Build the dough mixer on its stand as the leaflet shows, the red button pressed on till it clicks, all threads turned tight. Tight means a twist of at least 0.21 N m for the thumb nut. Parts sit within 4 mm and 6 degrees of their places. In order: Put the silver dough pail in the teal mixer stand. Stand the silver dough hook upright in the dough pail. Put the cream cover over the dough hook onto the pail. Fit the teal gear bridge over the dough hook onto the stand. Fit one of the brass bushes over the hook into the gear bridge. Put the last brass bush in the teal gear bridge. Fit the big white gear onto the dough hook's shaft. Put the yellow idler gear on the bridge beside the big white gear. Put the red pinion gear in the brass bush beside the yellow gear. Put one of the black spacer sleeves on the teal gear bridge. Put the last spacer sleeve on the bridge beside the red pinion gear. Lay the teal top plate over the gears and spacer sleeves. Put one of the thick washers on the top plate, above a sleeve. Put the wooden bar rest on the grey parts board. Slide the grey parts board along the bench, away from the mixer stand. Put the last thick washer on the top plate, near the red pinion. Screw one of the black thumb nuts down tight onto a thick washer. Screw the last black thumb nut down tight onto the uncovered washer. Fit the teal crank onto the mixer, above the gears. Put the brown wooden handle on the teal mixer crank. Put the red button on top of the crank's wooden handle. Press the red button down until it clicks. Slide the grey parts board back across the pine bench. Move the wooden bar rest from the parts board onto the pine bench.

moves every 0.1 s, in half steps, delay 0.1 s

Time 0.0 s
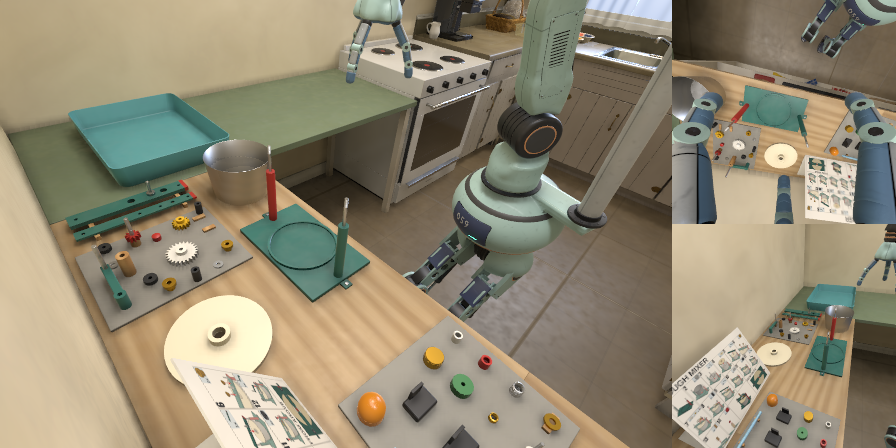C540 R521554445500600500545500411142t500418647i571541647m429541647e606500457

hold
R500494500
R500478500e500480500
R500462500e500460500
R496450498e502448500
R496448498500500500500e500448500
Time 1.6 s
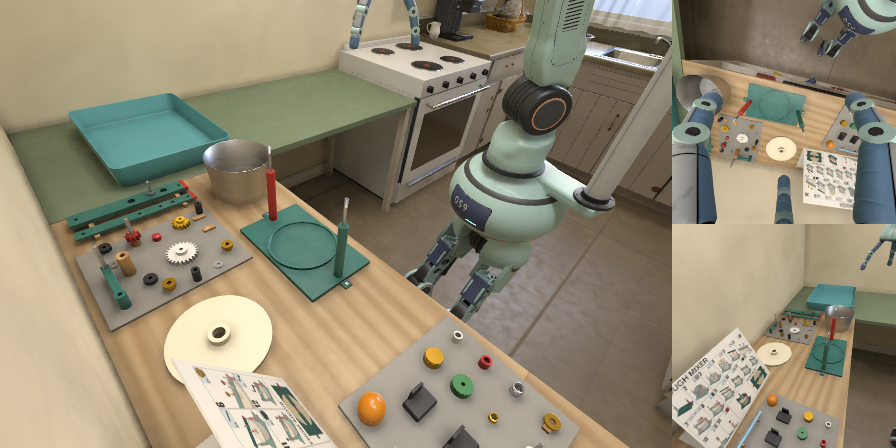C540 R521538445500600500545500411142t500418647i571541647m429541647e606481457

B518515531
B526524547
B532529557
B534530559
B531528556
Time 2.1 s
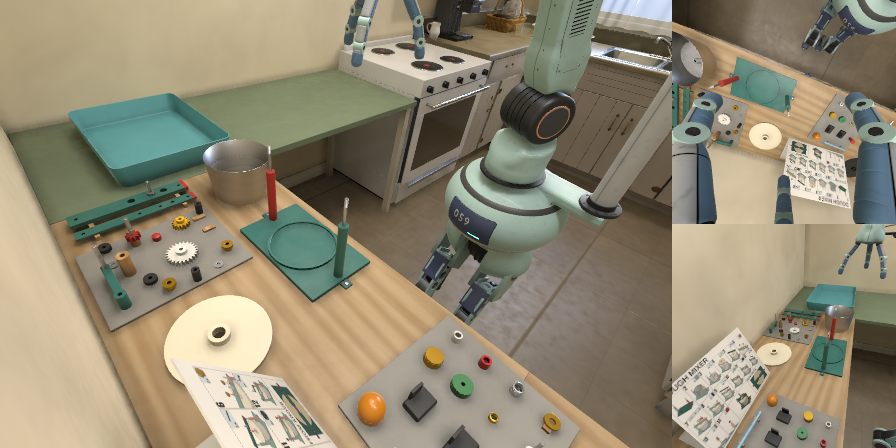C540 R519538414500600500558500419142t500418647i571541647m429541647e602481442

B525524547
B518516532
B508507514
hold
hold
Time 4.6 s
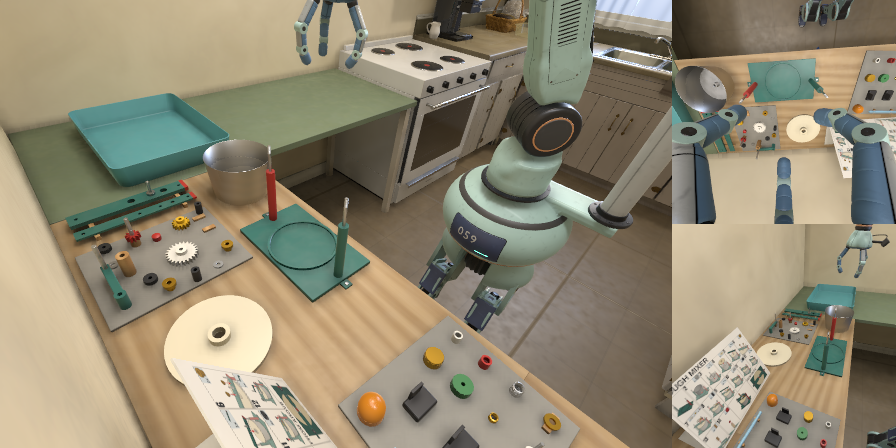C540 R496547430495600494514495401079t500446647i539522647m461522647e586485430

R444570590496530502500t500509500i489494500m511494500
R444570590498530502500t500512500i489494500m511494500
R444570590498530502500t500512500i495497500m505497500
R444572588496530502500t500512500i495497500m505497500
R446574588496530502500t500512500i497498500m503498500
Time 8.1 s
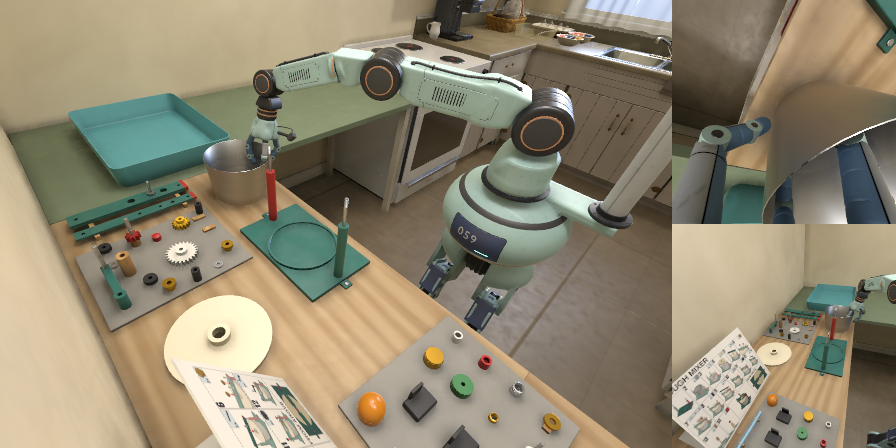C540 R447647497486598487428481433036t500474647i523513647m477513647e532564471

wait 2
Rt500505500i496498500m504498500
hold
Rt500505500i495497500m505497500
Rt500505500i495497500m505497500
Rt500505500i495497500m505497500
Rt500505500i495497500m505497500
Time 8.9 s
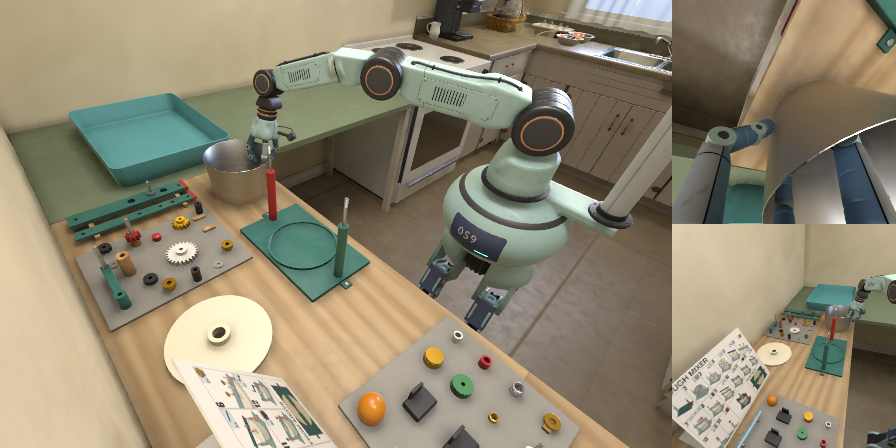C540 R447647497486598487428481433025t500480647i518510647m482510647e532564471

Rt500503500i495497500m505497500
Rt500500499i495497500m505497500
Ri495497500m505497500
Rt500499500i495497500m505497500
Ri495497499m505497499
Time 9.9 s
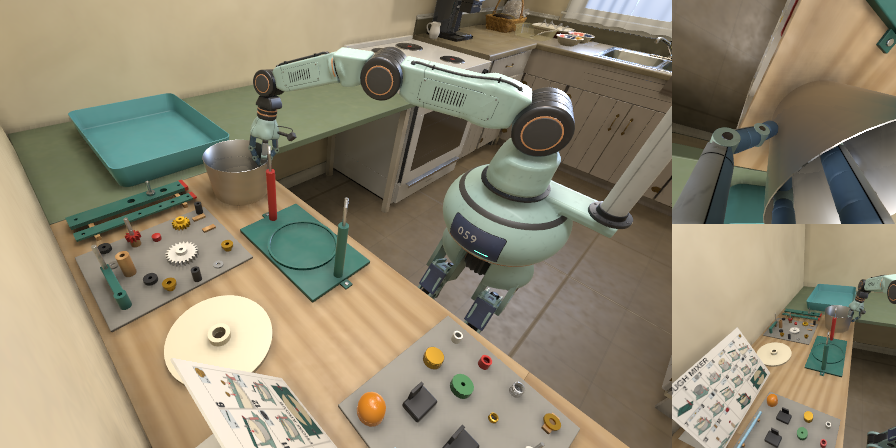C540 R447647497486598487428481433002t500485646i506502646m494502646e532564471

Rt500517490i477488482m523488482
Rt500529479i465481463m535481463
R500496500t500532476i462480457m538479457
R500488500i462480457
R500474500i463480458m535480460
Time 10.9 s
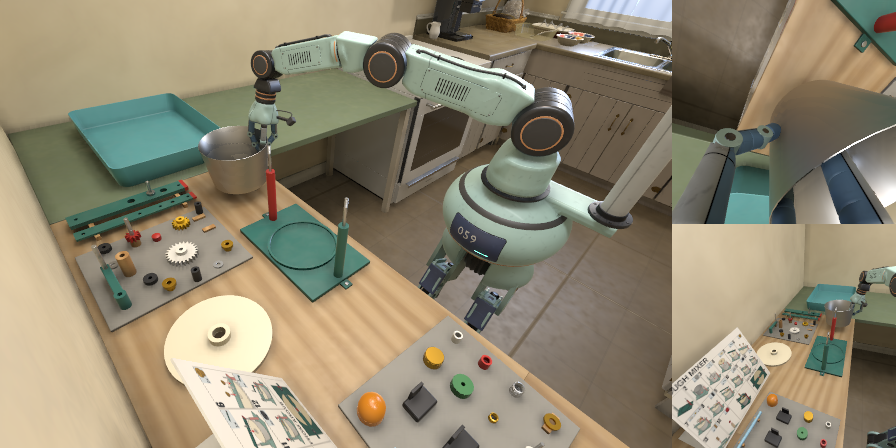C540 R447632497487598488428482433000t500488645i504501645m498501644e533556470

R504386494
R508386492
R512388486
R518388480
R528392470
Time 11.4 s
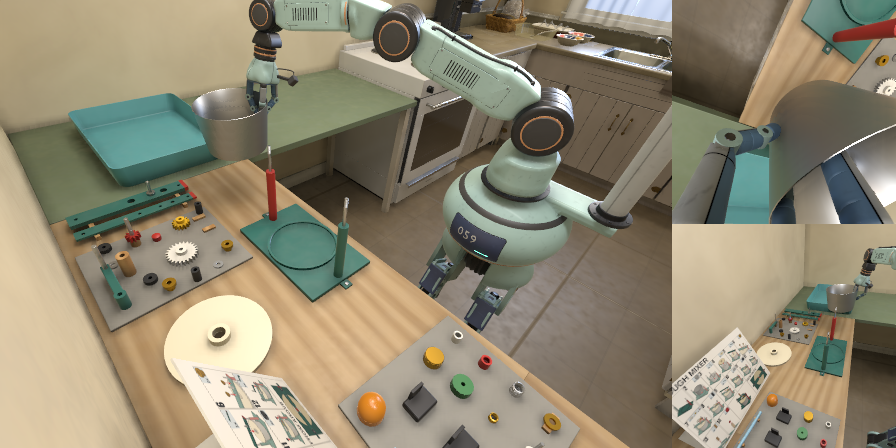C540 R449601494487598488428482433000t500488645i505501645m498501644e537540467

R536402460
R544410450
R552418442
R560428434
R564440430
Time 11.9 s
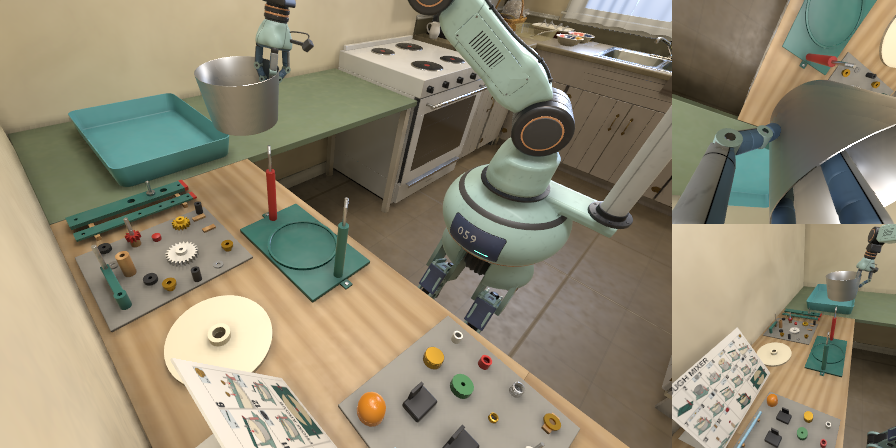C540 R461577481486598488428482433000t500488645i505501645m498501644e548515458

R568448426
R570458424
R572468422
R572478418
R574492418
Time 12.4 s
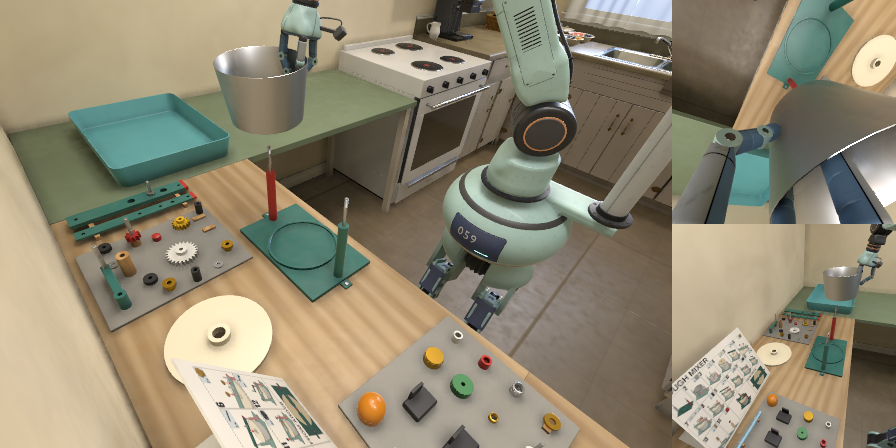C540 R480567460486598488428482433000t500488645i505501645m498501644e569494444

R574508420
R568530426
R560554434
R546574448
R534590462
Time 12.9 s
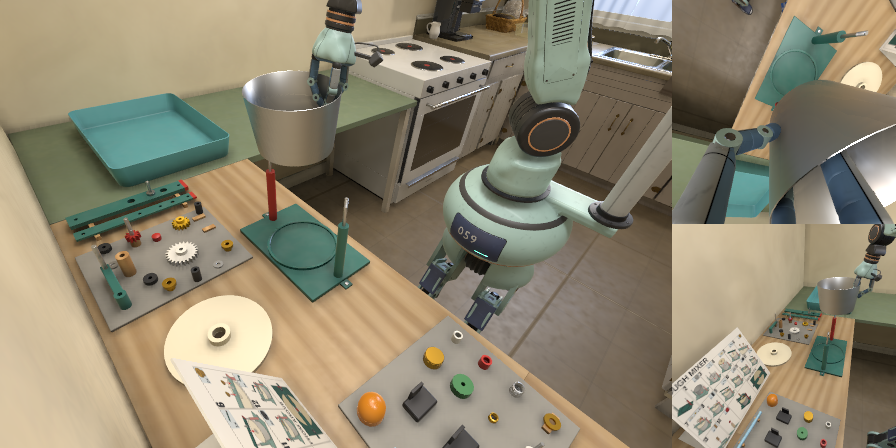C540 R498576440486598488428482433000t500488645i505501645m498501644e586485434

R524600474
R516604484
R510604490
R508606494
R504608496
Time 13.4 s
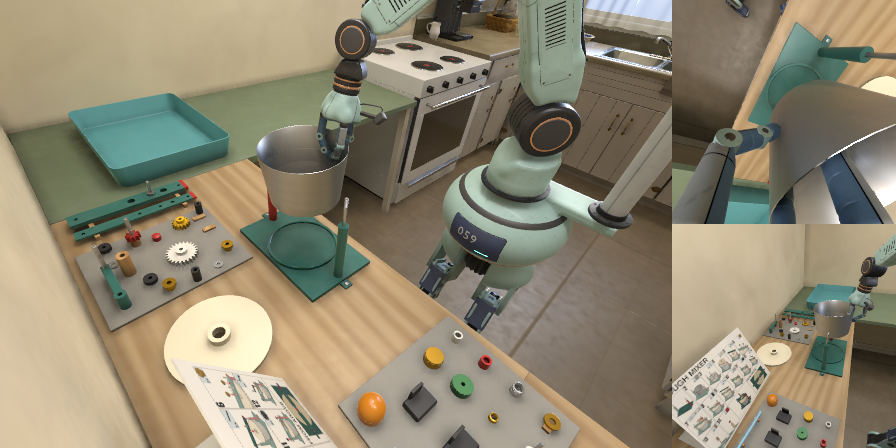C540 R503605434487598488428482433000t500488645i505501645m498501644e579488432

R502606498
R502600500
R502588500
R502568500
R502546502
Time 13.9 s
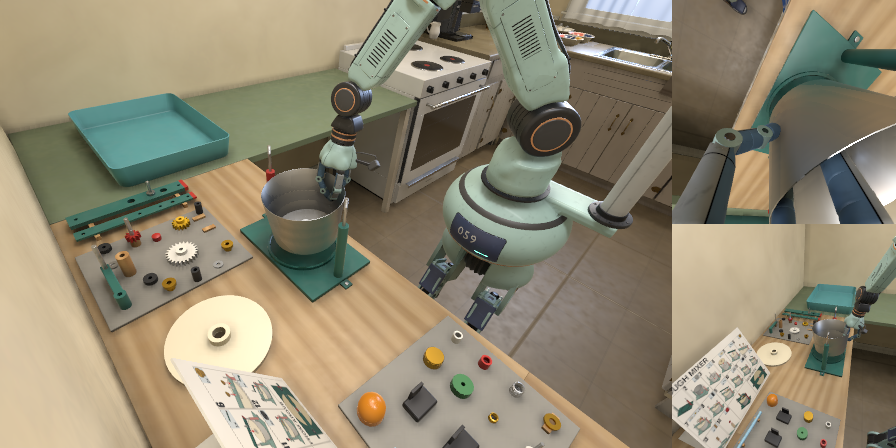C540 R504634434487598488428482433000t500488645i504501645m498501644e559500433

R500524502
R500508500m534480461
hold
R500502498
hold
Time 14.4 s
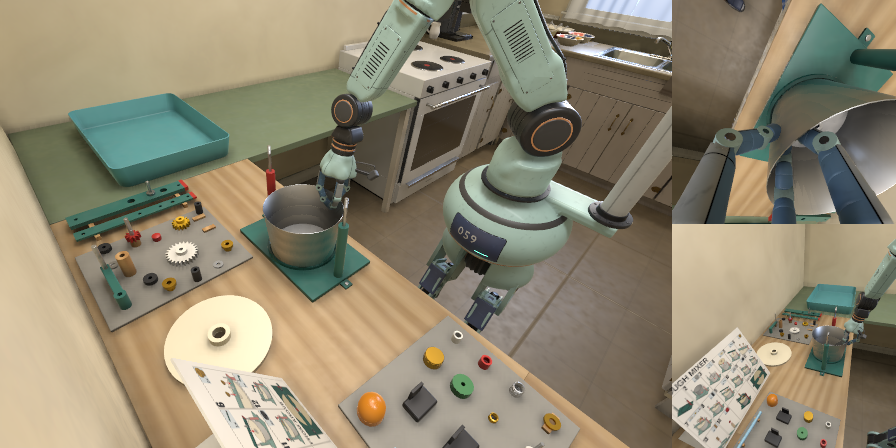C540 R504638434486598487428481433000t500489644i506500646m498501644e557502434

hold
hold
R500502500498500502500i460481456
R500506502492500504500
R500510504490500506500
R500510504492500506500
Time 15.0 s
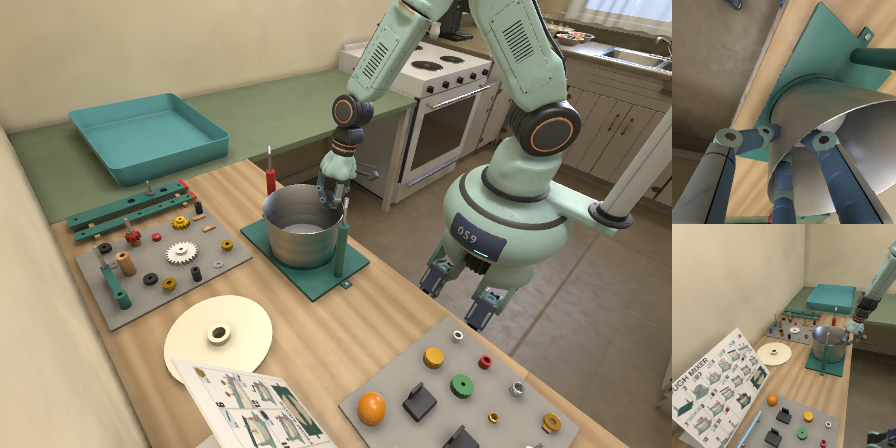C540 R504639434484597483429477434000t500489644i507500646m498501644e556503436

R500510504494500504500t500529479
R500510502
R502500500500500500500m534479460
hold
R500500500t500528480
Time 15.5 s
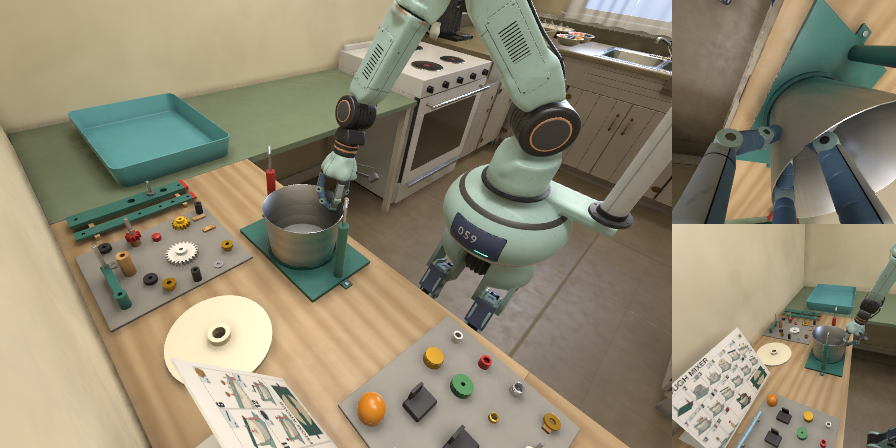C540 R503640434481596480429473435000t500490643i507501646m499502644e555504437

hold
hold
hold
R498494498
R498488498
R498484498500500502500
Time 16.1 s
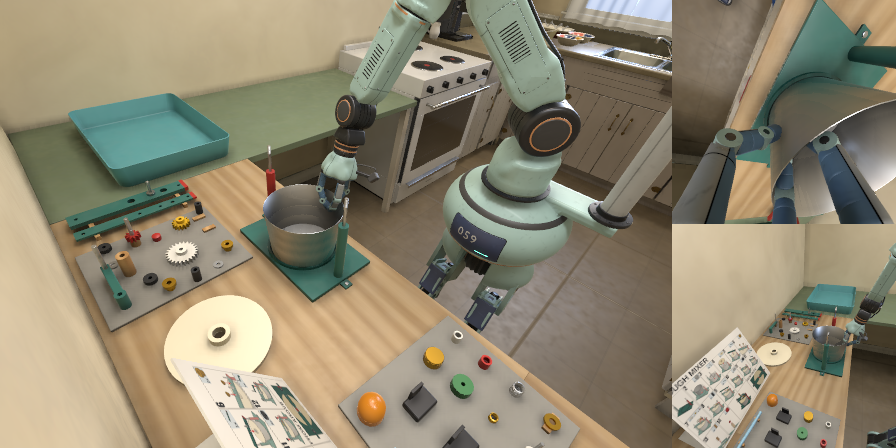C540 R503640434482596480429473435000t500489643i507501646m499502644e556503437

R498484500
hold
R500494500
hold
hold
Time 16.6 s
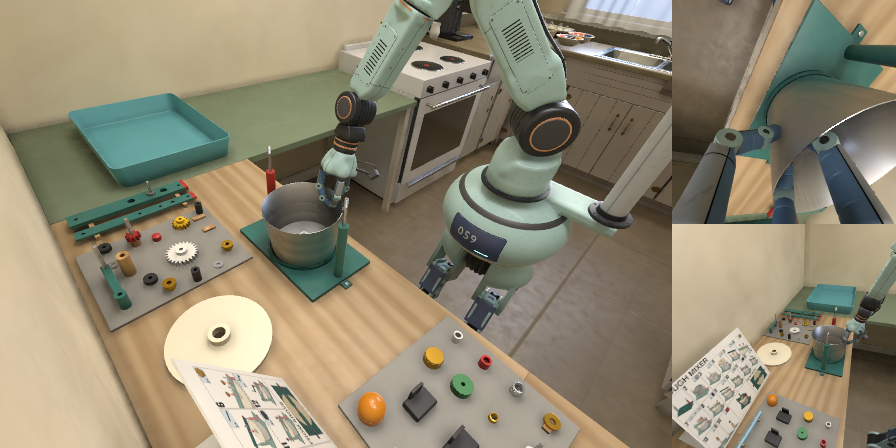C540 R503637434481596481429473435000t500489643i507501646m499502644e557502436

hold
hold
Rt500528480
Ri460480455m534479459
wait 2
R498498500496500504500
R498502500492500508500
R498504500492500510500
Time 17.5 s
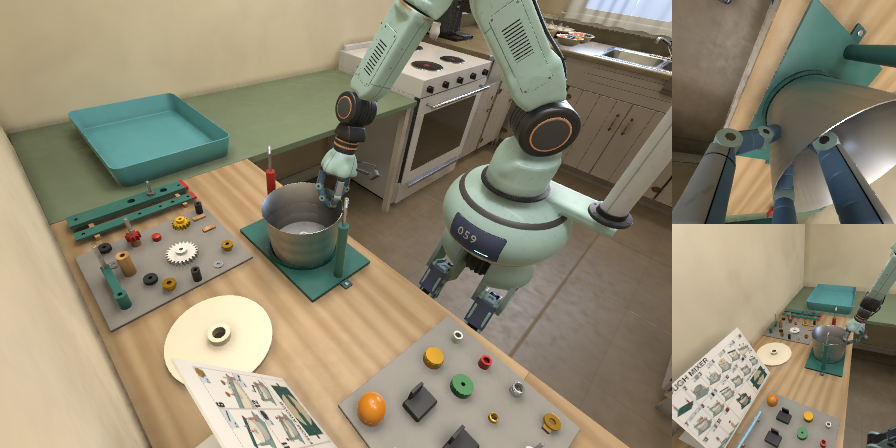C540 R503638434479596479430471435000t500489643i507501646m499502644e557502437

R498504502494500506500
R500506502
R500506500
R500506500
hold
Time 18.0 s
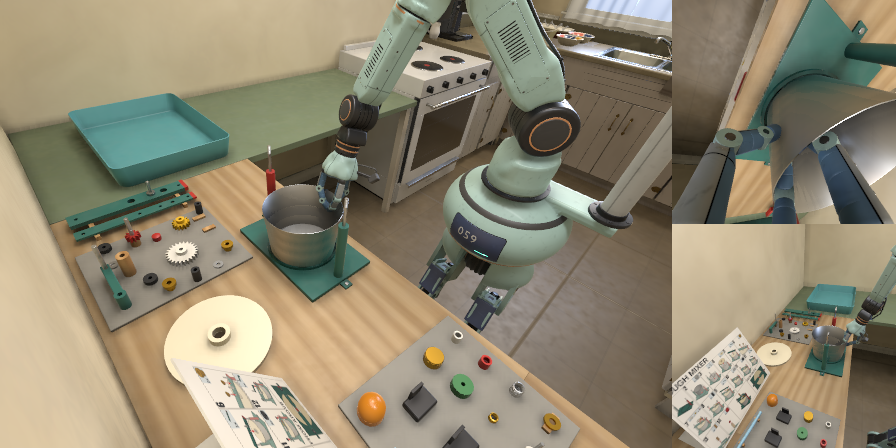C540 R503640434477595477430468436000t500489643i507501646m499502644e556504438

R500500500500500500500
R498500498
R498500498498500502500
hold
hold
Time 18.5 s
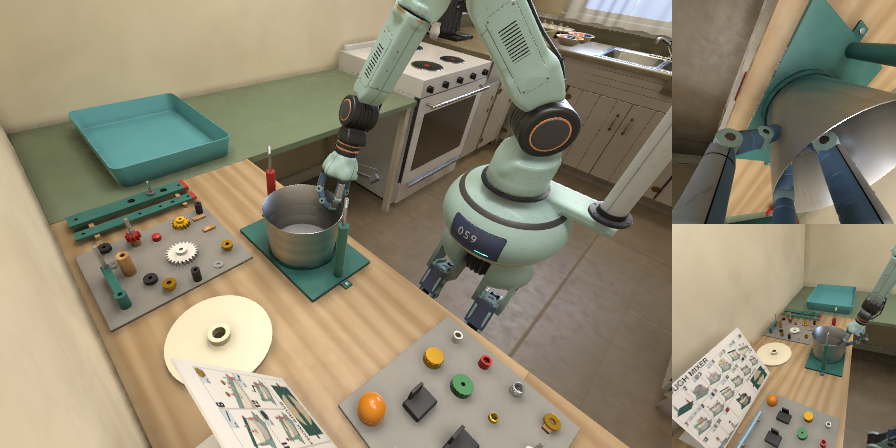C540 R503640434477595478430468436000t500489643i507501646m499502644e556504438

hold
Rt500522486i466484468m528482471
R498498498t500508496i486493492m511493492
Rt500499500i501500500m499500500
R500494500t500497500i502501500m498502500
R502480504t500496500i504502499m496502500
R506460508t500488501i513510499m484509501
R514428514t500485502
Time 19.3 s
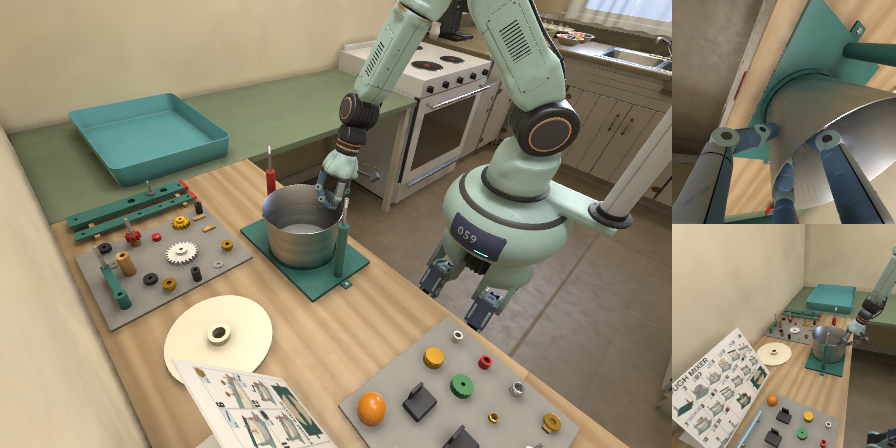C540 R503638434477595477430468436005t500485644i510502647m496504644e557502438

R518406516t500492502i511509499m484508501
R516412516t500501501i504504500m492503501
R512434512i500501500m497501501
R506464508m501499501
Ri498499500
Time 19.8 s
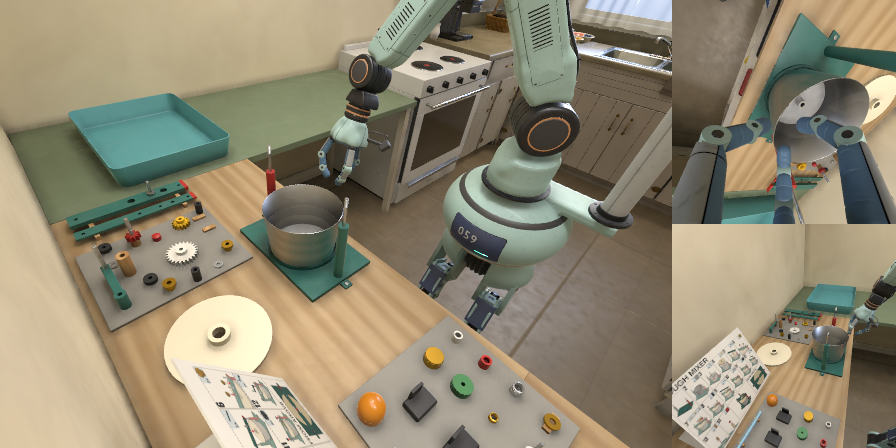C540 R507617438477594477431467436033t500476646i522512646m479512646e574490437

hold
hold
Rm499500500
Rt500491503i507504503m492504503
Rt500472506i524514506m476514505
Rt500456504i541524503m460524503
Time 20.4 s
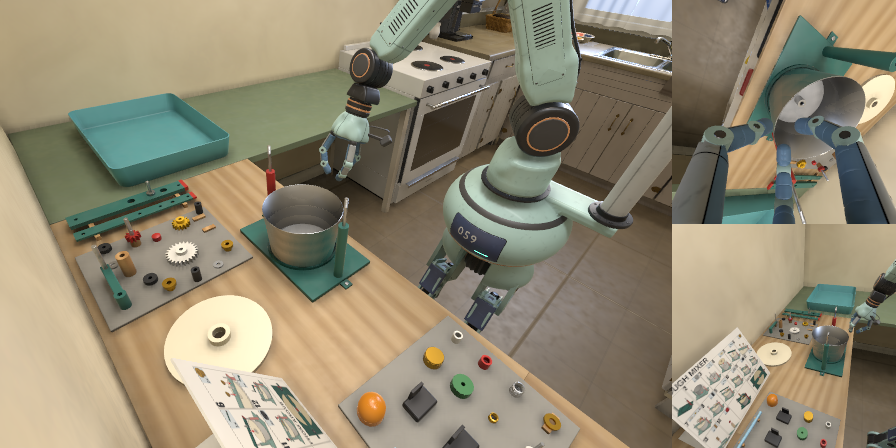C540 R507616439477595477430467436032t500476647i521512647m479512647e575490437

Rt500451497i543525497m457525497
Ri531518495m469518495
Rt500481495i516510495
hold
hold
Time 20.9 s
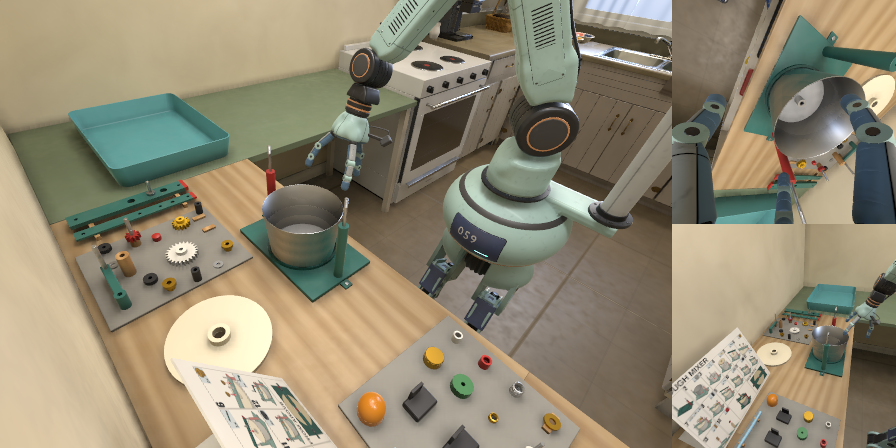C540 R507616439477595477430467436142t500420647i569540648m431540648e575490437

Rt500501500
R500492500t500512501i491495500m508495500
R500476498t500514500i490494500m510494499
R502458492500498500500i491494500
R504440480502494500500t500507499i491495499m508495499
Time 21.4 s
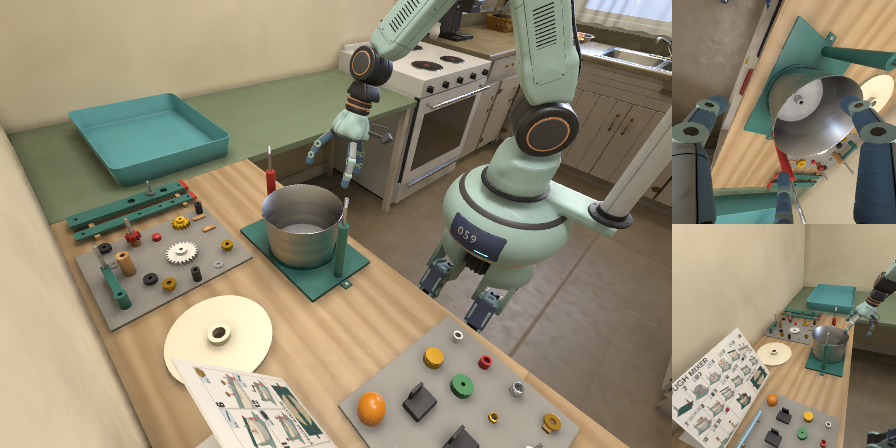C540 R507613438477595477430467436131t500427647i563537647m436536648e576489437

R510438454506486502500t500505500i491494500m510494500
R520450416510472502500t500505500i491494500m511494500
R530470388512464502500t500506500i490494500m511494500
R536488378512466502500t500507500i490494500m511494500
R540500378510470500500t500508500i490495500m511494500
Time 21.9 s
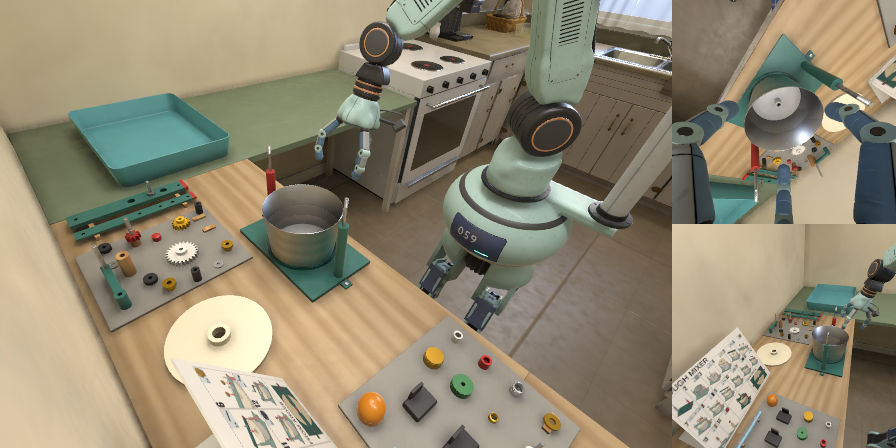C540 R512600421479596480444472422103t500437647i551529647m450528647e590484430

R542506380508472500500t500508500i490494499m511494498
R546510380506472500500t500508500i490494494m510494493
R552512380506474500500t500509500i490494491m510494489
R554514384506476500500t500509500i488494487m510494488
R558516386506476500500t500511495i490494491m510494492
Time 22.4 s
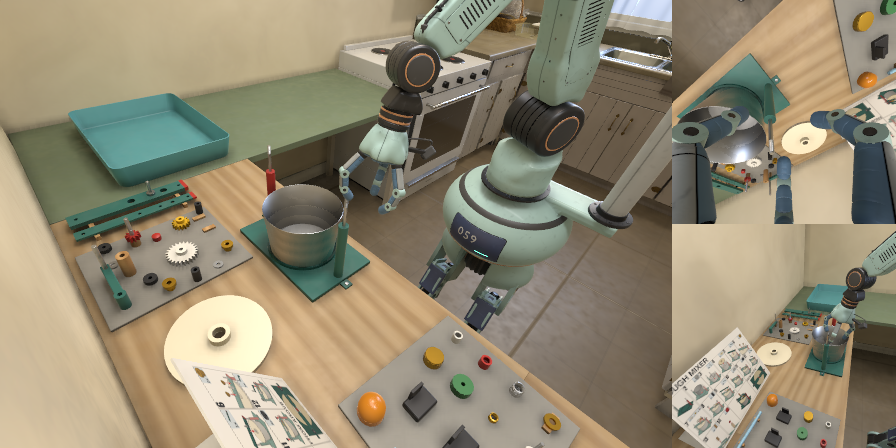C540 R524602389483597484467479408070t500449647i535520642m467519641e595483422

R562516388506476498500t500512491i490495494m510494496
R564516388504478498500t500512488i491495498m509495499
R566518390504478498500t500513490i495497499m505497499
R570520394504478498500t500510494i496497500m503498500
R574520396504478498500t500507497
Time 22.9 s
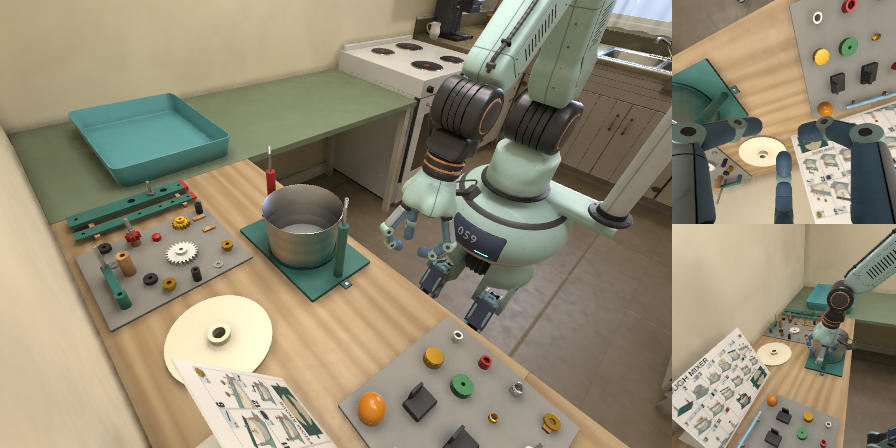C540 R543606356487598488490487401035t500469634i520512632m480511633e594486408

R578520398504478498500t500505499i498499500
R580520400504478498500t500504500m501500500
R582520404504478498500t500505500
R586522406504480498500t500504499i497498498m503498498
R590522408504480496500t500502500i499500500m501500500
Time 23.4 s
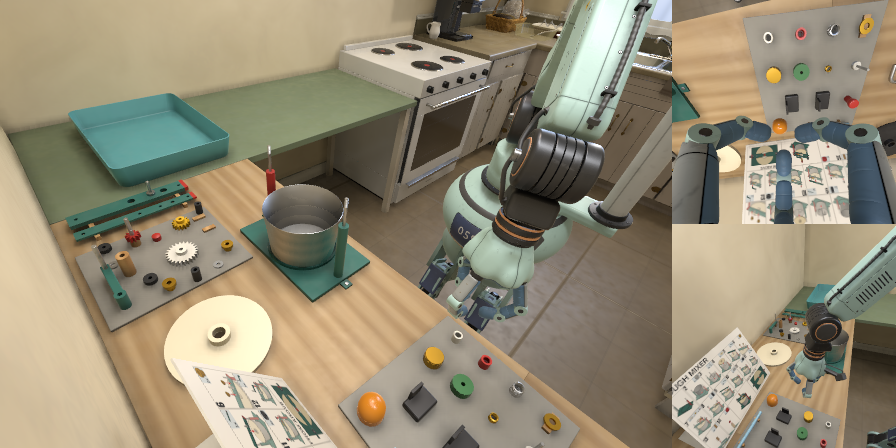C540 R564611328489599491510492401027t500478633i518511633m482511633e597493392

R590522410504478496500i500500501
R592524414504478498500i501501501m499501501
R594526418504476498500
R596526422502476496500
R598526426502478496500
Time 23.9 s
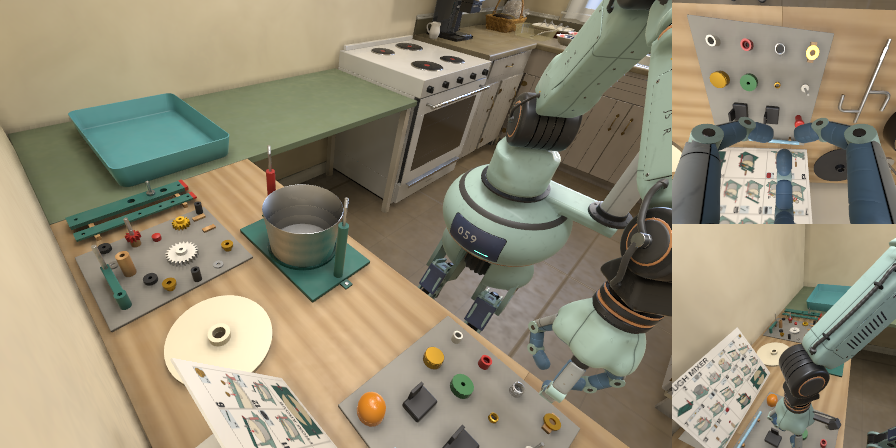C540 R587617307492600494529496404026t500479633i518511633m482511633e603501377

R600528428504476496500
R602532430504474496500
R604534434504474496500
R604542440504472496500
R602552446504468496500
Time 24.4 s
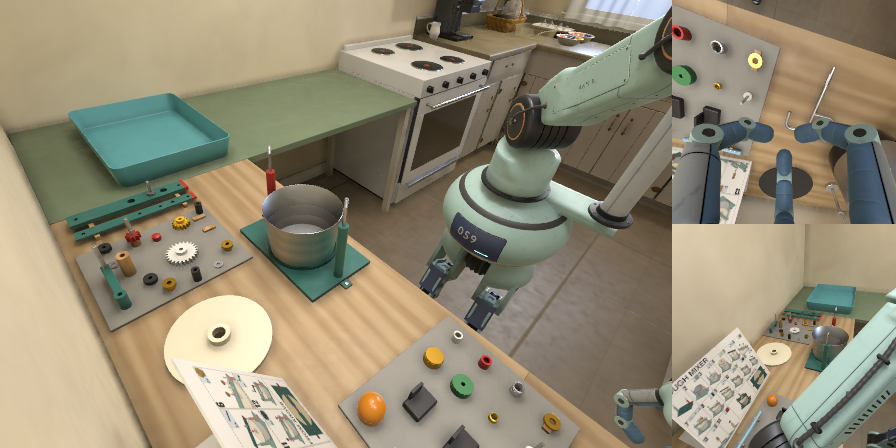C540 R615625287496600497550499413026t500479633i518511633m482511633e615515361

R586564456502472496500
R560576470502480496500
R532572484500490496500
R512556494
R502534498
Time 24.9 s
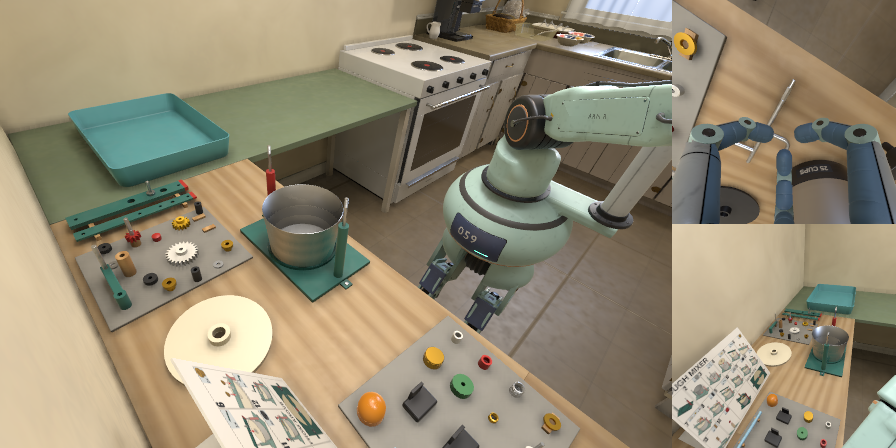C540 R635644277500600500567500426026t500479633i518511633m482511633e625536349

R500516500
hold
hold
hold
hold
R488514502500498500500
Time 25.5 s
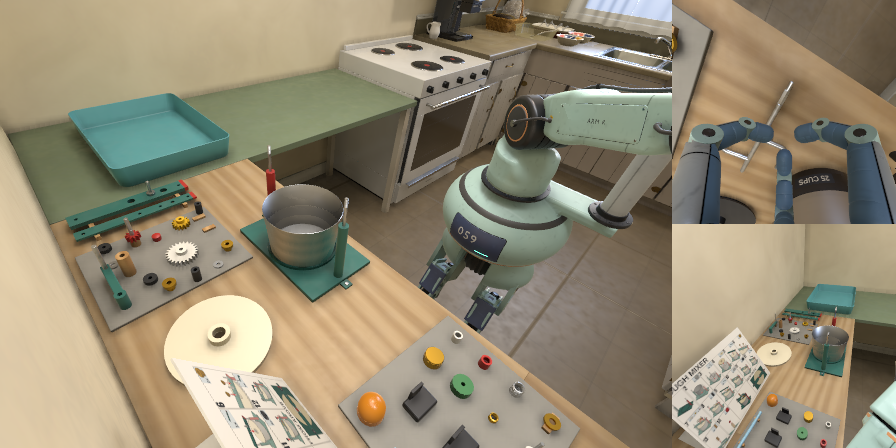C540 R635647277500600500567500426026t500479633i518511633m482511633e625537349

R480534504502496502500
R484556504
R494568502
R498562502
R500546502
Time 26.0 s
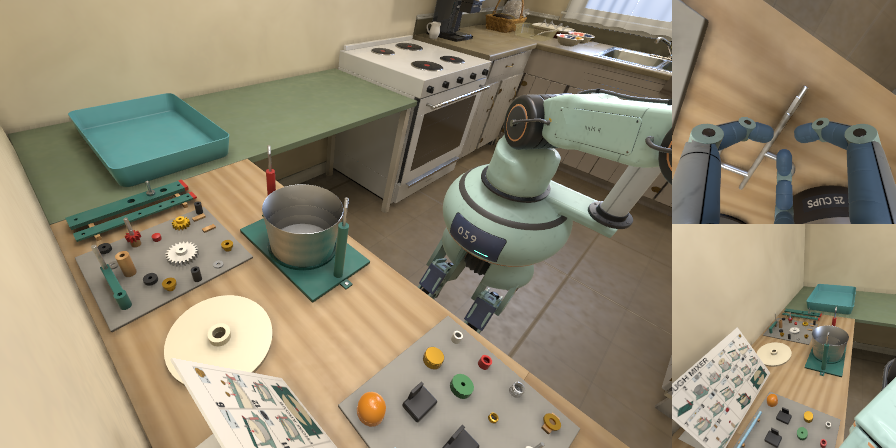C540 R632658277499600501568501427026t500479633i518511633m482511633e624544346

R500530500
R500516498
hold
hold
R500500502
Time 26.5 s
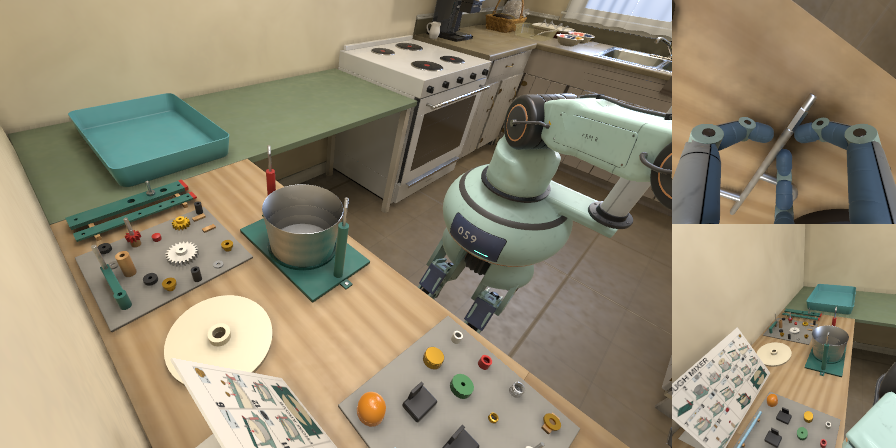C540 R632666277499600501568501427026t500479633i518511633m482511633e624550344

hold
R500500500
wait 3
R500502500
hold
R500502500
hold
hold
Rt500511500i491495500m509495500
Rt500504498i496497497m505497497
Rt500507496i491494494m509494494
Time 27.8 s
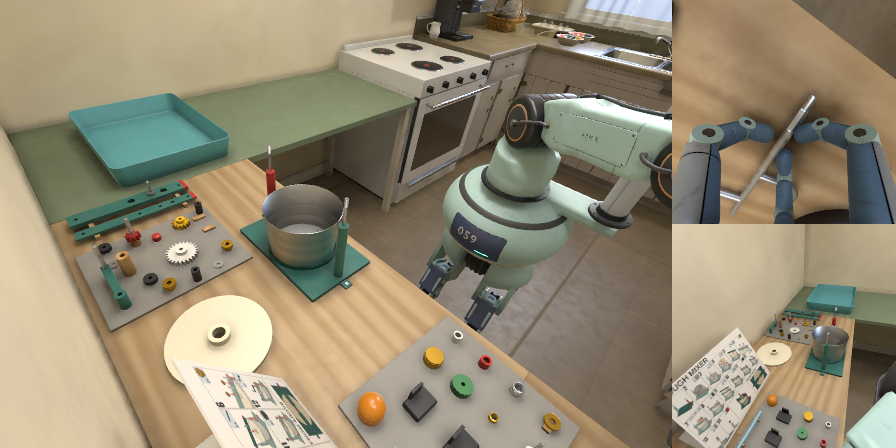C540 R632666277499600500568501427023t500481633i517510633m483510633e624549344

Rt500508494i488493491m512493491
Ri490494494m510494494
hold
Rt500507497m505494496
Ri494494495
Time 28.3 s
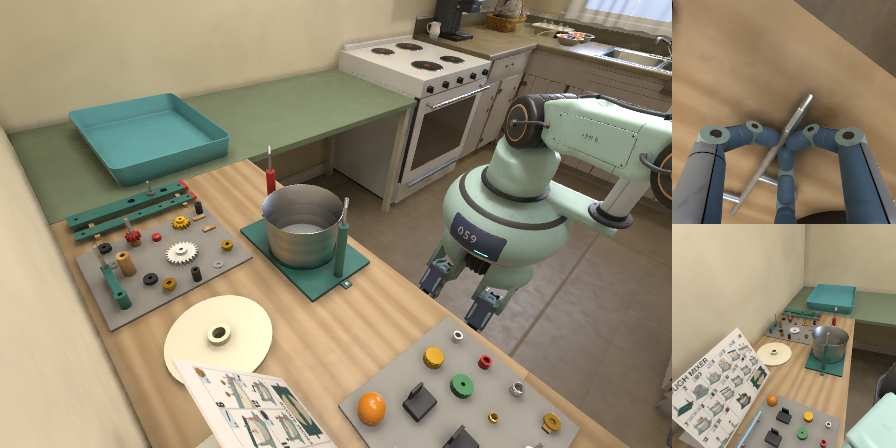C540 R632666277499600500568501427007t500486631i508507630m493507630e624550344

Rm506494495
R500496500
R500490500498500498500
R500480500
R498472500
R496460498
R494446496
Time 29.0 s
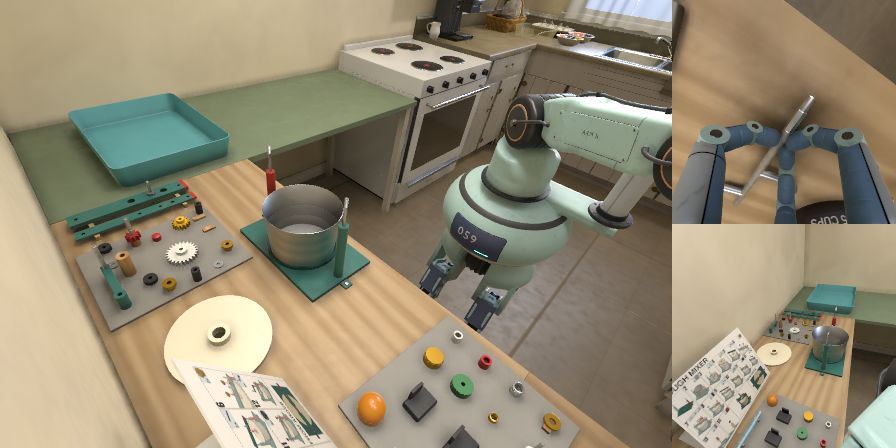C540 R632663277500600499568499427006t500487631i507507630m493507630e624546345

R490436492
R484426486
R476422482
R470424478
R464430474
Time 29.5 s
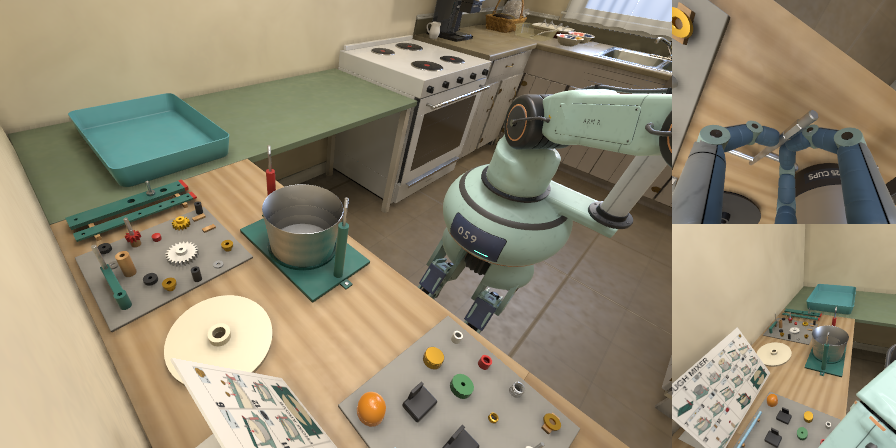C540 R628645275500600499568499427006t500486632i507507629m494508630e621537349

R458434470
R454444470
R454454468
R456466470t500508494m504495495
R460476474
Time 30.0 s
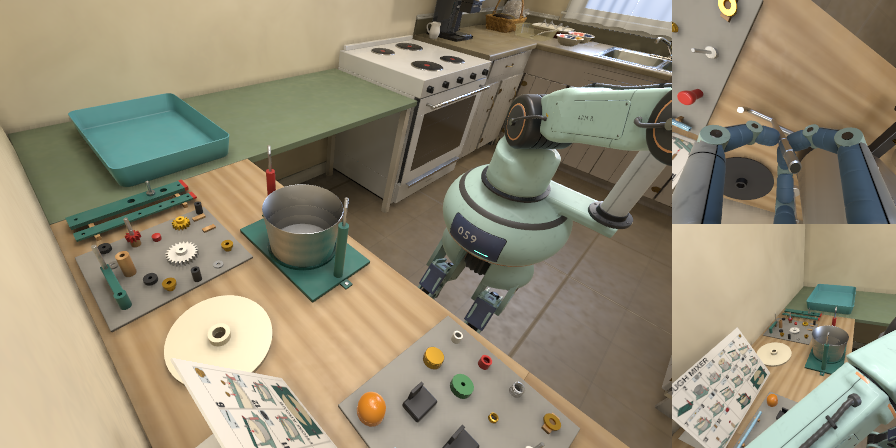C540 R617628267501600500568499427005t500486632i507507629m494505629e616537349

R466484478
R472488482
R480492486
R484494488
R488496494
